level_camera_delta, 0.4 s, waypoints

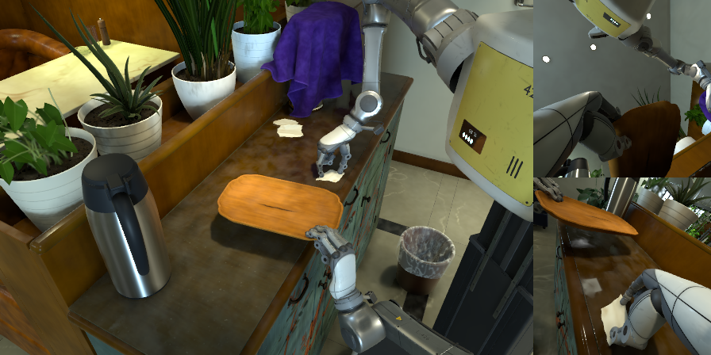R 189 738 982, 1 99 -11, -98 -2 -22, 27, tips 14 21 134, 16 81 136, 7 47 81, -11 43 72. L 106 676 657, -60 -12 79, -19 98 1, 1, tips 17 -40 133, 26 -59 134, 9 -56 135, -11 -61 130. Camera 1703, -1 61 79, 100 2 0

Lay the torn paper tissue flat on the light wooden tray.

R507502504497527501501t500500500i500500500m500500500r500500500 L500499500501500501499t497460479i497512495m497514492r500506497
